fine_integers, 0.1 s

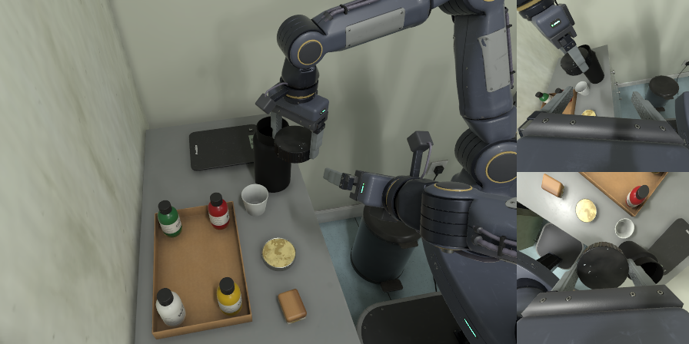R 457 -296 251, 0 1 -100, 64 -77 0, 86. L 372 -159 265, 14 -82 -56, -94 8 -34, 110. Camera 616 251 771, -10 -67 -73, -98 17 -3
45665,-29623,25053,-29512,-10593,-81,8594,37198,-15887,26501,14903,-19392,11430,11000

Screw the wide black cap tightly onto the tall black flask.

46429,-33119,25053,-28551,-13008,61,7595,37924,-19572,23542,15906,-17627,12205,11000
